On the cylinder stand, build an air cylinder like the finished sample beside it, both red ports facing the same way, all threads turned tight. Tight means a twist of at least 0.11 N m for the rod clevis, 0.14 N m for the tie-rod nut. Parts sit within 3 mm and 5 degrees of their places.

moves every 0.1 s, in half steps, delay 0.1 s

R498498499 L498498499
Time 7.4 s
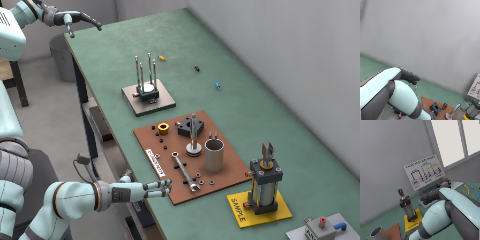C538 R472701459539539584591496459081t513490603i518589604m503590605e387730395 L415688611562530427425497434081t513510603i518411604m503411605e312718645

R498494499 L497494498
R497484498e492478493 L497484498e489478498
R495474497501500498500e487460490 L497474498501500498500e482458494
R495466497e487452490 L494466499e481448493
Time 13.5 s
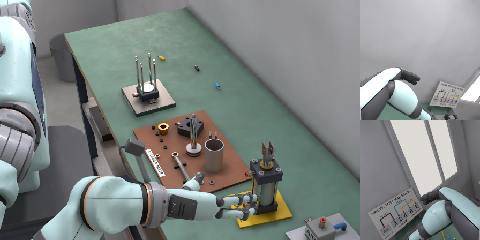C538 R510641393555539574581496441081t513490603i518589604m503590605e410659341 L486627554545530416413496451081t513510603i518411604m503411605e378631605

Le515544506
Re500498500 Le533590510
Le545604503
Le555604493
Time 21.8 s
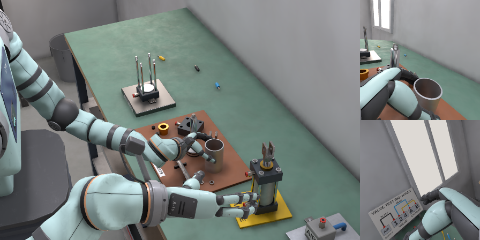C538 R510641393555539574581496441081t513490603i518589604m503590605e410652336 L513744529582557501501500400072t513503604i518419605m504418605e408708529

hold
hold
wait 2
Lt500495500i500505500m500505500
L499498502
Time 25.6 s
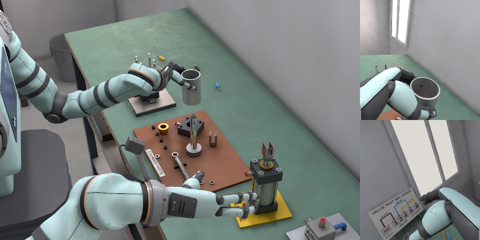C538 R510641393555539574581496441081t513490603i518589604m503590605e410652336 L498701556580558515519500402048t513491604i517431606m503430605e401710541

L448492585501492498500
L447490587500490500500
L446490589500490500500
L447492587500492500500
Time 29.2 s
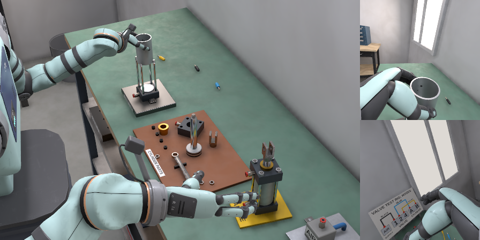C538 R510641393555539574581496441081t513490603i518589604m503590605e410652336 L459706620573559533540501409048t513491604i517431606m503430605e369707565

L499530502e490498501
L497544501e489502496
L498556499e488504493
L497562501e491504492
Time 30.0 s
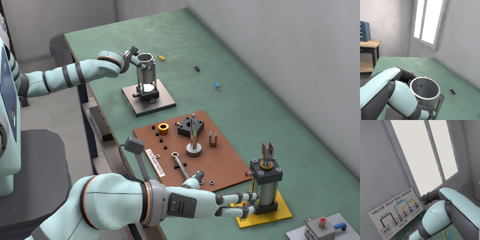C538 R510641393555539574581496441081t513490603i518589604m503590605e410652336 L459727621573559533541501409048t513491604i517431606m503430605e366708563

L498526499e504508486
L500518500e507510483
L500514500e505508487
Le502504492
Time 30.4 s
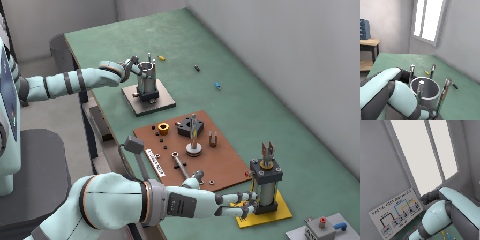C538 R510641393555539574581496441081t513490603i518589604m503590605e410652336 L459735621573559533540501409048t513491604i517431606m503430605e366709560

hold
Lt501469493i499520496m501512498
hold
L500500500t500476496i500516498m501509499
Lt500492500i500505500m500503500
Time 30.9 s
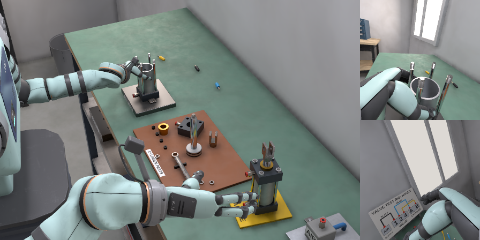C538 R510641393555539574581496441081t513490603i518589604m503590605e410652336 L459736620573559533540501409048t513491605i517431605m503430605e367710559

Lt500501500i500499500m499500500
Lt500501500i500499500m499499500
Lt500501500i500498500m500498500
Lt500502500i500498500m500498500
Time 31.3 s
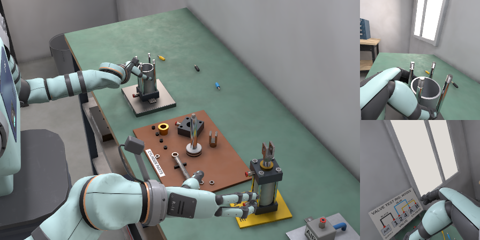C538 R510641393555539574581496441081t513490603i518589604m503590605e410652336 L459736620573559533540501409052t514493605i518429606m503428606e367710559

Lt500506500i500495500m500494500
Lt499507500i500492500m500493500
Lt499505500i499492500m500495500
Lt499502500i500497500m501500500
hold
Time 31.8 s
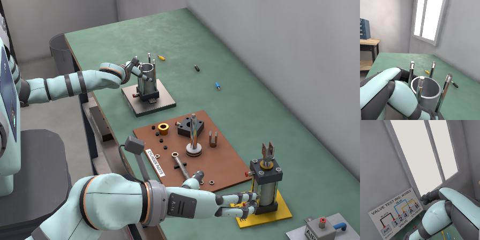C538 R510641393555539574581496441081t513490603i518589604m503590605e410652336 L459736620573559533540501409066t513499605i518421606m503421606e367710559

Lt500499500i500502500
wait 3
L497480501t500496500i500504500m500505500
L497458501t500490500i500509500m500510500
L499444502t500490500i500510500
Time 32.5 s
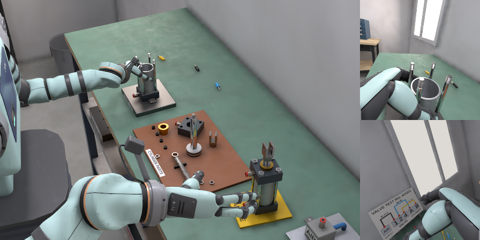C538 R510641393555539574581496441081t513490603i518589604m503590605e410652336 L459734620573559533540501409063t513498605i518422606m504424606e367710559

L501434498t500497500i500508500e504496509
L504432493t500503500i500504500m500500499e507496509
L508438486502502501500t501490499i500503499m500504498
L513454478505512507500t501479497i500510498m500509498
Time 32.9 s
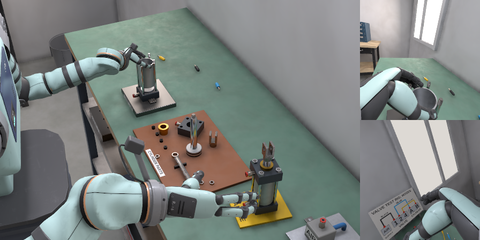C538 R510641393555539574581496441081t513490603i518589604m503590605e410652336 L459723620573559533541501409050t513493605i518431606m503429606e367709560

L517474471505524515500t502468493i500517497m500513498
L522486462506528517500t502475493i500517496
L524492456508530518500t499513502i500492501m500497501e494488522
L526494452508530518500e498486524
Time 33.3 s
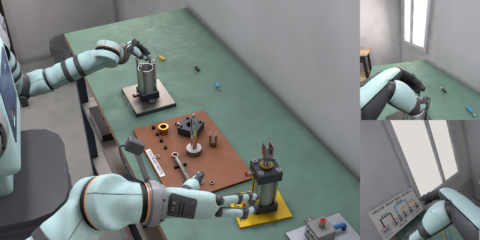C538 R510641393555539574581496441081t513490603i518589604m503590605e410652336 L462715614572564526529507404016t514470601i518444604m503439604e368708563

L527496453508530518500
L527496453508530518500
L527494453508530518500t500503500
L527494453506530517500e515486522
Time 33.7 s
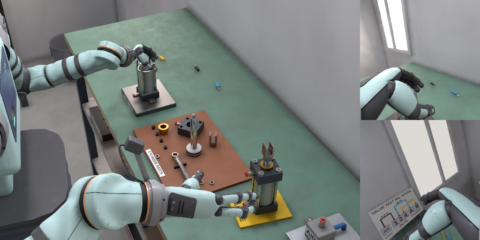C538 R510641393555539574581496441081t513490603i518589604m503590605e410652336 L469714601566574514502517401041t512487605i518434605m503434605e369705567

L528494452506530517500e518486524
L528494452508530518500e523486520
L527496453508530518500e525488517
L527494453506530517500e528486516
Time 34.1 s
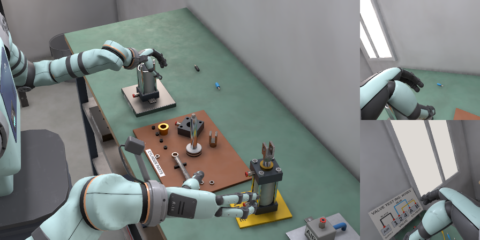C538 R510641393555539574581496441081t513490603i518589604m503590605e410652336 L474714591558581505480521404042t513488604i518433605m503434605e373703571

L527494451505530519500e533486515
L527494451507530520500e537486512
L528494452508530518500e540486512
L528494452508530518500e542486511
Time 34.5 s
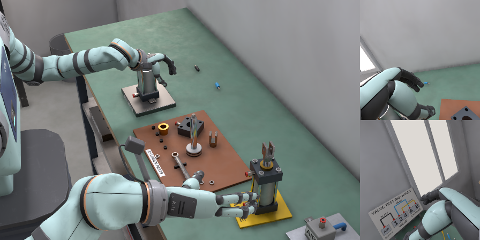C538 R510641393555539574581496441081t513490603i518589604m503590605e410652336 L481713579544590498453521415042t513488604i518433605m503434605e380700574

L528494452506530517500e544486507
L528494452506530517500e546486501
L529494450508530518500e549484499
L527494451508528518500e550484497
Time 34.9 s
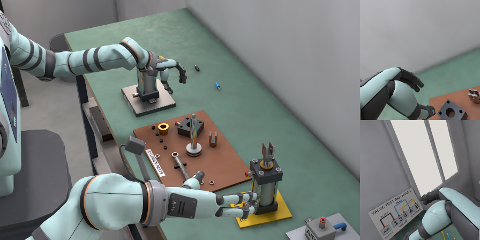C538 R510641393555539574581496441081t513490603i518589604m503590605e410652336 L488713567530595495432518429042t513488604i518433605m503434605e390697576

L527494451506528517500e551484495
L528494452506530517500
L527494451508530518500
L526494452506528517500
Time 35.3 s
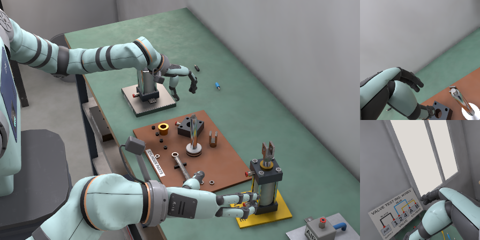C538 R510641393555539574581496441081t513490603i518589604m503590605e410652336 L494713556514599496416510448042t513488604i518433605m503434605e402693574

L524494456504526516500
L517496466505520512500
L509496480503512506500
L503496490501506503500
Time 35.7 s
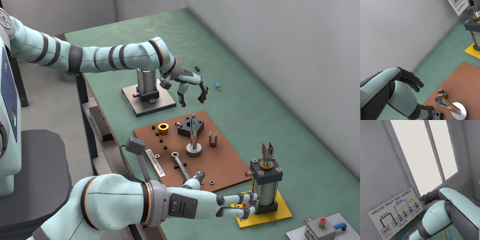C538 R511641393555539574581496441081t513490603i518589604m503590605e410652336 L499712546501600500406501465042t513488604i518433605m503434605e412690571

L498496499
hold
hold
hold
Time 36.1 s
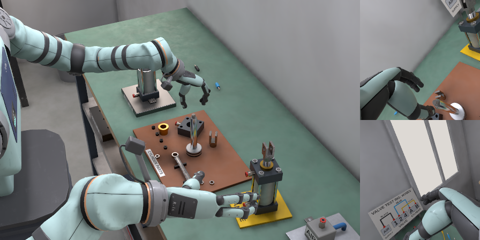C538 R510641393555539574581496441081t513490603i518589604m503590605e410652336 L500712545500600500405500468042t513488604i518433605m503434605e414689570

hold
hold
L496496502
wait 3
L498514503
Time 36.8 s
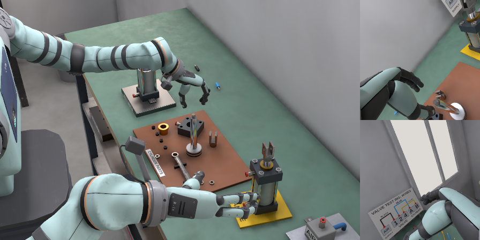C538 R510641393555539574581496441081t513490603i518589604m503590605e410652336 L500712545500600500405500468042t513488604i518433605m503434605e413689570

L498532503
L496538502
L496538502
L496536502
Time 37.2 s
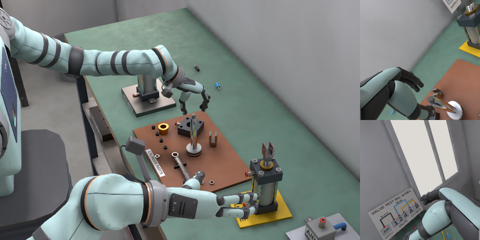C538 R511641393555539574581496441081t513490603i518589604m503590605e410652336 L500719546500600500405500468042t513488604i518433605m503434605e412691570

L497532501
L497528501
L497524501
L497512501
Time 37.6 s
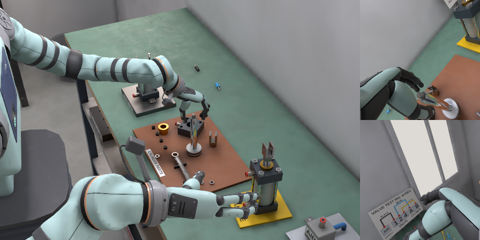C538 R510641393555539574581496441081t513490603i518589604m503590605e410652336 L500727546500600500405500468042t513488604i518433605m503434605e410693569

hold
L497498501
hold
Lt500497500i500502500m500503500
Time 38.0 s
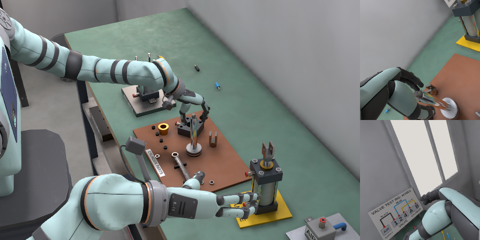C538 R510641393555539574581496441081t513490603i518589604m503590605e410652336 L500728546500600500405500468042t513488604i518433605m503434605e410694569

Lt500494500i500505500m500505500
hold
Lt500495500i500504500m500505500
Lt500496500i500504500m500505500
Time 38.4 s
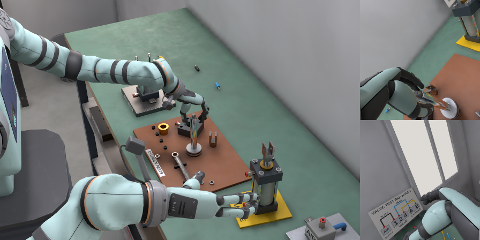C538 R510641393555539574581496441081t513490603i518589604m503590605e410652336 L500728546500600500405500468034t513484604i518437605m503438605e410694569

Lt500496500i500504500m500505500
Lt500496500i500504500m500505500
Lt500496500i500504500m500505500
Lt500496500i500504500m500505500
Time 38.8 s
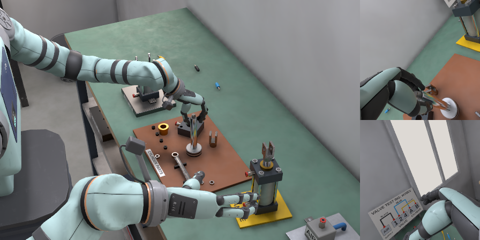C538 R510641393555539574581496441081t513490603i518589604m503590605e410652336 L500728546500600500405500468023t513479605i518442605m504444605e410694569

Lt500496500i500504500m500505500
Lt500496500i500504500m500505500
Lt500501500i500504500m500503500
Li500504500m500500499
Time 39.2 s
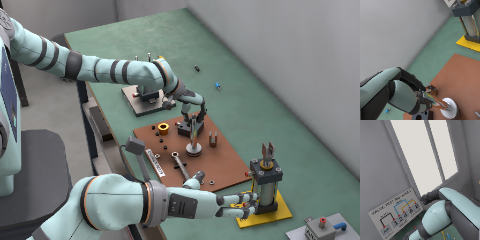C538 R510641393555539574581496441081t513490603i518589604m503590605e410652336 L499728546500600500405500468016t513476605i518447605m503449606e410694569

Li500504500m500499499
Lt500498499i500501500m500501499
Lt501488497i500505498m500504499
Lt501482495i500509496m500507498
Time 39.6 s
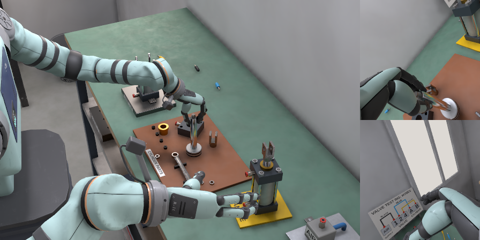C538 R511641393555539574581496441081t513490603i518589604m503590605e410652336 L500728546500600500405500468016t513477605i518449606m503449605e410694569

Lt501484495
Lt501483495i499510497m500507498
Li499510496
Lt501483494m501506497
Li499511496m501506497
hold
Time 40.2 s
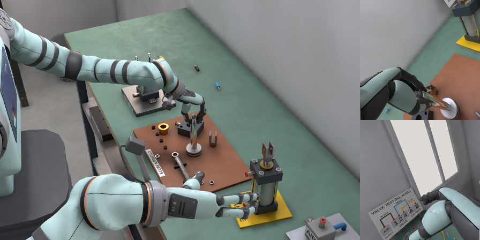C538 R510641393555539574581496441081t513490603i518589604m503590605e410652336 L499728546500600500405500468012t513475604i518450605m503450605e410694569

L496494502
L496482502
L498466503
L497444505t501481493i499512495m501507496
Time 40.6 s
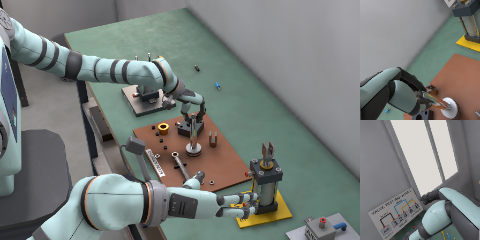C538 R511641393555539574581496441081t513490603i518589604m503590605e410652336 L499727546500600500405500468012t513475604i518450605m503450605e410693569

L492428509t502478492i499514494m501508496e511478516
L478426534499498502500t502477491i499515494m501509496e495474532
L465434560
L455444580500498500500
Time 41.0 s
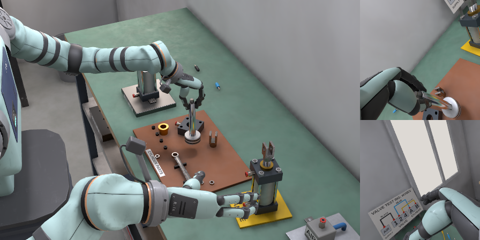C538 R511641393555539574581496441081t513490603i518589604m503590605e410652336 L498714549500600500406500467012t513475604i517450605m504450605e410689573

L450450589500496500500
L449454591
L450456589
L451454587500498500500
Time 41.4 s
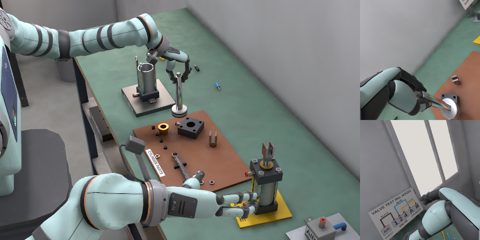C538 R510641394555539574581496441081t513490603i518589604m503590605e410652336 L488704568500600499406500465012t513475604i517450605m504450605e399684584

L451456587502496501500
L451456587
L451456587500498500500
L451456587500496500500e449468524
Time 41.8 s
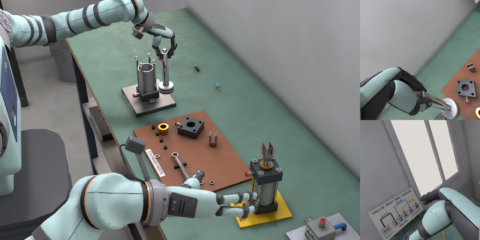C538 R510641394555539574581496441081t513490603i518589604m503590605e410652336 L477695587500600500407500464012t513475604i517450605m504450605e387676593

L449456586e455470518
L451456585e459470515
L453458581502496501500
L458468572
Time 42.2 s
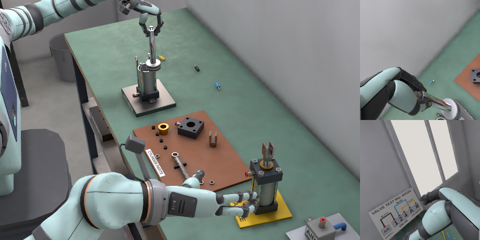C538 R510641394555539574581496441081t513490603i518589604m503590605e410652336 L467686607500600499407500462012t513475604i517450605m504450605e376669598

L466480559500498500500
L480498535
L490512513502498501500
L496510502
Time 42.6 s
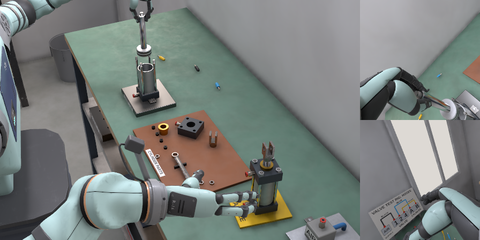C538 R510641394555539574581496441081t513490603i518589604m503590605e410652336 L460683620500600499408500461012t513475604i517450605m504450605e371666599

L498500499
Lt501477491i500514494m500510495
hold
hold
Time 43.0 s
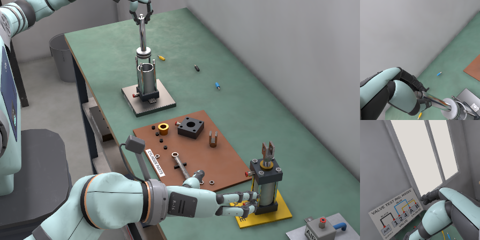C538 R510641394555539574581496441081t513490603i518589604m503590605e410652336 L459685621500600500408500460012t513475604i517450605m504450605e370667598

hold
L498492496
L499492495
hold
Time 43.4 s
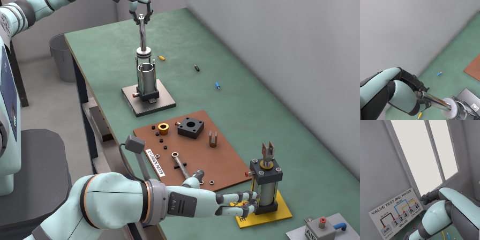C538 R510641394555539574581496441081t513490603i518589604m503590605e410652336 L459685621500600500408500460012t512475604i519450605m503450605e370667598

hold
hold
L503498502498500503500
L508502507495500509500
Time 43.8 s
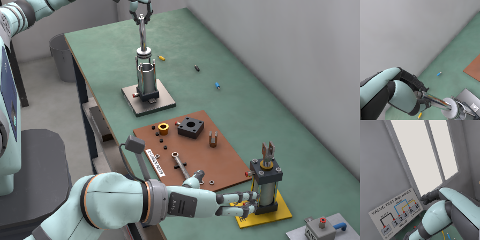C538 R510641394555539574581496441081t513490603i518589604m503590605e410652336 L459685620500600500408500460012t512475604i519450605m503450605e370667598

L512506507496500511500
L512512507496500511500
L505520503t503477492i498513495
L497528498499500502500
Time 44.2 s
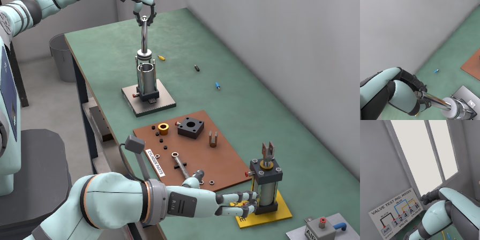C538 R510641394555539574581496441081t513490603i518589604m503590605e410652336 L462688622492600496409491460012t512475604i519450605m503450605e376665599

L493526496
L493522496e498522492
L495514497
L497506498
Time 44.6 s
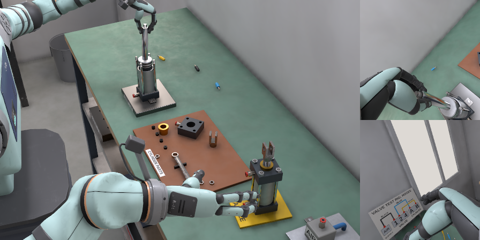C538 R510641394555539574581496441081t513490603i518589604m503590605e410652336 L461695622491599496409490460012t513474605i518450605m503450605e376669598

L501500498
L503498499
L502496501
L503496502
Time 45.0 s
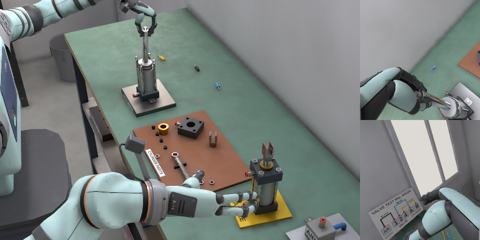C538 R510641394555539574581496441081t513490603i518589604m503590605e410652336 L461697622491599496409490460012t513474605i518450605m503450605e376671597

L504496500
L504494500
L500496500501500498500
L497498498502500497500
